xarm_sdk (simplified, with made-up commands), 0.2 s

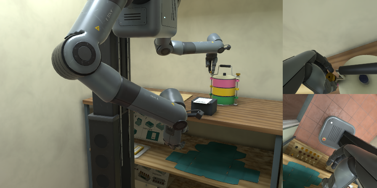R 190 -6 886, 14 92 -36, -29 -31 -91, 35, tips 17 21 124, 26 72 125, 6 73 124, -15 73 121. L 223 766 1047, 1 -2 -100, 26 -96 2, 23, tips 17 -28 123, 25 -68 124, 6 -68 124, -13 -42 57. Base. Camera 356 -883 1244, -35 91 -21, 93 36 -1
right.set_servo_cartesian([189.8, -6.5, 886.4, -111.4, 12.8, -13.7])
right.set_gripper_position(308)
right.move_thumb(17.1, 21.3, 123.6)
right.move_index(25.8, 72.3, 124.6)
right.move_middle(5.6, 72.9, 124.4)
right.move_ring(-14.9, 73.1, 121.2)
left.set_servo_cartesian([222.8, 765.7, 1047.3, 178.9, -0.1, 15.2])
left.set_gripper_position(205)
left.move_thumb(17.0, -28.3, 123.3)
left.move_index(25.5, -68.2, 124.3)
left.move_middle(5.6, -67.8, 124.0)
left.move_ring(-13.4, -41.6, 57.3)
base.move(0.0, 0.0, 0.0)

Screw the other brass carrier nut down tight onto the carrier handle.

right.set_servo_cartesian([189.9, -6.1, 886.4, -111.4, 12.9, -13.6])
right.set_gripper_position(307)
right.move_thumb(17.1, 21.0, 123.6)
right.move_index(25.8, 72.5, 124.6)
right.move_middle(5.6, 72.9, 124.3)
right.move_ring(-15.3, 73.0, 121.2)
left.set_servo_cartesian([223.2, 766.7, 1047.2, 179.5, 0.8, 41.7])
left.set_gripper_position(212)
left.move_thumb(17.0, -26.2, 123.3)
left.move_index(25.5, -67.2, 124.3)
left.move_middle(5.6, -67.3, 124.0)
left.move_ring(-13.4, -41.6, 59.3)
